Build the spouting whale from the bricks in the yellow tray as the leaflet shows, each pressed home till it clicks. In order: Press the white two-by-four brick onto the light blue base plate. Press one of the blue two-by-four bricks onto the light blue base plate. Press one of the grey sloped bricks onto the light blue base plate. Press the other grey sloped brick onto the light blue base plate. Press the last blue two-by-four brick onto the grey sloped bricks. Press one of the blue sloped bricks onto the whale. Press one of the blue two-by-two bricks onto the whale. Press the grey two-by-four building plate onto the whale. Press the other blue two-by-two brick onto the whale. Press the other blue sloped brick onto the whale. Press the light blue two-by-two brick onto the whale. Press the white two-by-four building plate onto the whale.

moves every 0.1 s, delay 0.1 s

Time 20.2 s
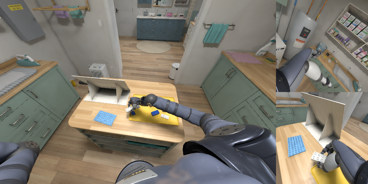C547 R478650342458589482461500592015t515526624i515567625m506545563r490541557l478542551e582615296 L333534257433529568571496571096t515512623i521394624m504394625r487393622l472396602e395597260 E477547

R465499492500518500500
R465500492500519500500
R465502492501519500500
R464505492501518499500e450517486
R464507491500518499500e449512486
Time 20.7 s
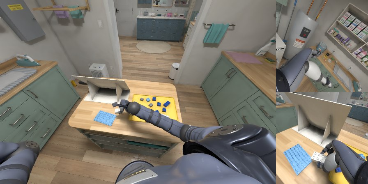C547 R459650338454589497495500600015t515526624i515567625m506545563r490542556l478542551e557628288 L333534257433529568571496571096t515512623i521394624m504394625r487393622l472396602e395597260 E477547

R464508492500518500500e449509484
R465512492500517500500e451505482
R468516492501516499500e455502484
R473519493501514499500e462499487
R481522495500510500500e477497496
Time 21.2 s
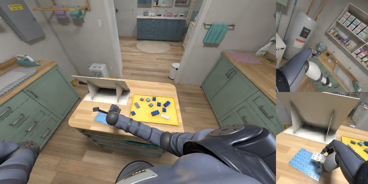C547 R441658335456589512526500597015t515526624i515567625m506545563r490542556l478542551e532630280 L333534257433529568571496571096t515512623i521394624m504394625r487393622l472396602e395597260 E477547

R489523497500506500500e490496504
R496520499e497498504
R500514500
R501508500
hold
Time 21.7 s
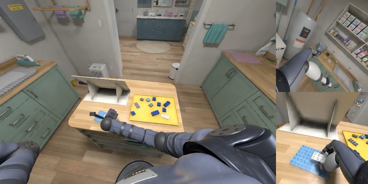C547 R438667334456589514531500595015t515526624i515567625m506545563r490542556l478542551e529629280 L333534257433529568571496571096t515512623i521394624m504394625r487393622l472396602e395597260 E477547

hold
hold
R500502500e501499504
R500504500e502498507
R500504500e502498507
